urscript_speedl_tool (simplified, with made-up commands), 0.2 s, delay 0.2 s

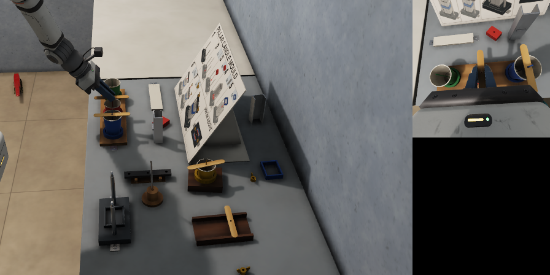R -258 933 1376, 63 77 10, 15 0 -99, 15. Base. Camera 1821, 4 62 78, 100 -6 0

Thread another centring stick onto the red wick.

speedl(in_tool([-0.014, -0.001, 0.017, 0.00, 0.00, 0.00]), a=5)
rq_move(254)
set_base([0.000, 0.000, 0.00])
